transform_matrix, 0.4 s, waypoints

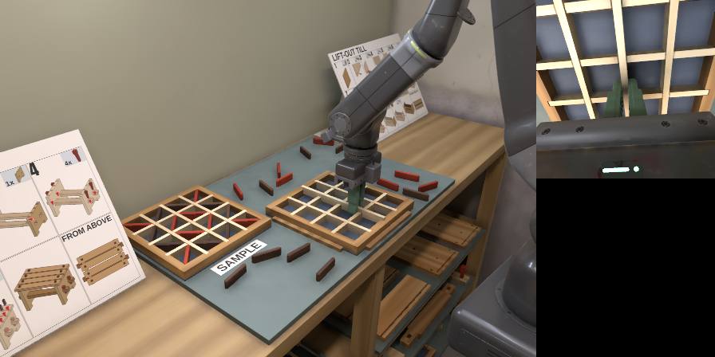R 460 24 39, 0 0 -100, 11 -99 0, 7. Base. Camera -85 767 575, 66 -59 -46, -67 -74 -1
matrix: 0.994 0.108 0.001 0.460 0.108 -0.994 0.002 0.024 0.001 -0.002 -1.000 0.039; gripper: 0.007
base: 0.000 0.000 0.000

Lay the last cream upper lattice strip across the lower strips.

matrix: 0.994 0.108 0.001 0.460 0.108 -0.994 0.001 0.025 0.001 -0.001 -1.000 0.031; gripper: 0.018
